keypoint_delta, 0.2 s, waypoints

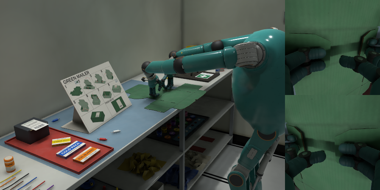R 125 687 1981, -30 87 -40, 50 50 71, 19, tips 0 -19 129, 12 18 130, -12 18 130. L 76 686 1908, 28 86 43, 48 -51 71, 20, tips 0 19 129, 12 -18 131, -12 -18 131. Base. Camera 709, -1 34 94, 100 4 0

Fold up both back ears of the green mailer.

R501489499500500498505504504t500500500i500500500m500501501 L502489501501501500496504493t500500500i500499500m500499500 B500500500
